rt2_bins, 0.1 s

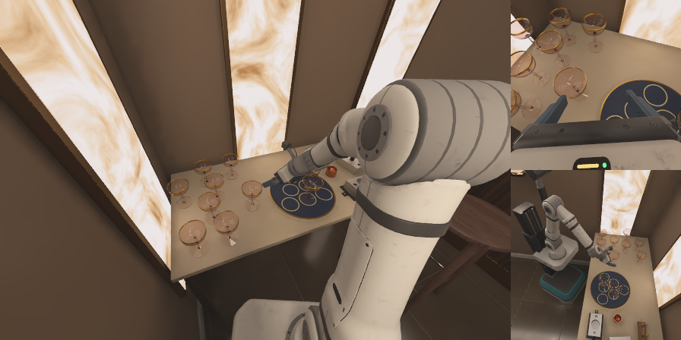R 554 97 172, 42 50 -75, 77 -64 0, 110. Base. Head 3 40. Camera 9 154 662, 77 3 -64, 4 -100 0

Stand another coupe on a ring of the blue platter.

0 121 142 126 129 129 134 0 128 128 128 128 128
